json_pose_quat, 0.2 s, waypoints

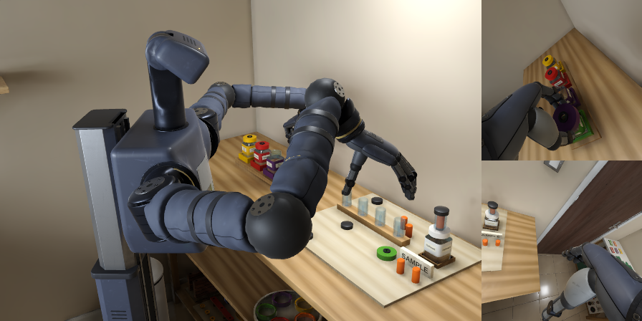R 486 -149 389, 0 0 -100, 100 0 0, 96, tips 15 -12 123, 21 106 124, 4 106 125, -13 107 122, -28 104 102. L 347 670 169, 0 0 -100, 62 -79 0, 47, tips 15 -14 124, 24 -76 125, 6 -77 125, -10 -42 56, -22 -41 51. Base. Camera 323 -1098 857, -10 92 -39, 99 9 -5
{"right": {"position": [0.486, -0.149, 0.389], "rotation": [0.000, -0.707, -0.707, 0.000], "gripper": 0.096, "thumb": [0.015, -0.012, 0.123], "index": [0.021, 0.106, 0.124], "middle": [0.004, 0.106, 0.125], "ring": [-0.013, 0.107, 0.122], "little": [-0.028, 0.104, 0.102]}, "left": {"position": [0.347, 0.670, 0.169], "rotation": [0.002, 0.945, 0.326, 0.001], "gripper": 0.047, "thumb": [0.015, -0.014, 0.124], "index": [0.024, -0.076, 0.125], "middle": [0.006, -0.077, 0.125], "ring": [-0.010, -0.042, 0.056], "little": [-0.022, -0.041, 0.051]}, "base": [0.000, 0.000, 0.000]}

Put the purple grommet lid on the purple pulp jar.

{"right": {"position": [0.486, -0.148, 0.389]}, "left": {"position": [0.303, 0.707, 0.179], "rotation": [-0.002, 0.913, 0.407, 0.002], "gripper": 0.032, "thumb": [0.018, -0.044, 0.117], "index": [0.023, -0.061, 0.122], "middle": [0.006, -0.062, 0.121], "ring": [-0.010, -0.043, 0.056], "little": [-0.021, -0.041, 0.051]}}
